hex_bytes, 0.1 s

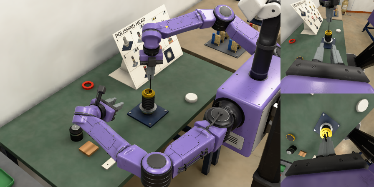R 55 999 1350, 0 100 0, 100 0 10, 3. L -81 986 1146, 48 38 79, 81 16 -56, 25. Base. Camera 1215, 1 63 78, 100 -1 0

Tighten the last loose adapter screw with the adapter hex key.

7F77FB80F7FC7FE64DFF2800800800800800800BB5800800800
